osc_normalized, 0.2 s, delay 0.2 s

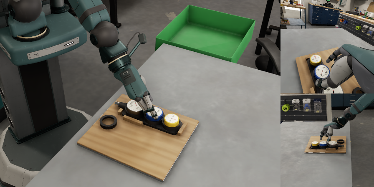R 670 104 64, 21 43 -88, 90 -44 0, 37, tips 15 11 125, 15 83 126, 6 43 74. Camera 1266 -374 726, -63 46 -63, 59 81 0

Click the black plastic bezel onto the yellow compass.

[-0.127, -0.218, -0.001, -0.042, 0.026, -0.050, 0.17, 0.000, 0.000, 0.000, 0.000, 0.000, 0.000, 0.000, 0.000, 0.000]
